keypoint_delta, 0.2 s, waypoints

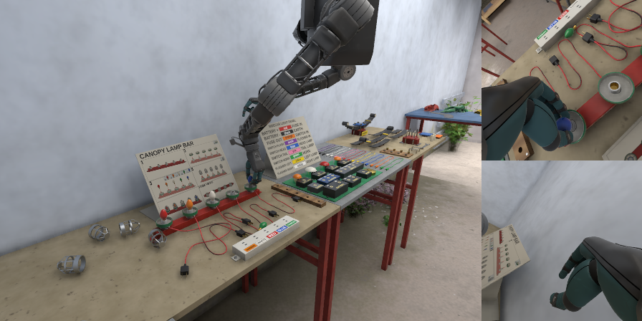R 30 260 1461, -57 81 -12, -79 -58 -19, 16, tips 15 25 125, 15 69 126, 7 44 74, -10 40 66. L 35 507 1204, -19 94 28, -54 -34 77, 17, tips 16 -27 124, 24 -59 125, 6 -60 125, -10 -43 56. Base. Camera 588, -1 32 95, 100 2 0

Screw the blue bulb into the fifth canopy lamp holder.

R501500499t500500500i500500500m500500500r500500500 L503499500504505486489495510t500490498i499505498m500504498r500501501 B500500500
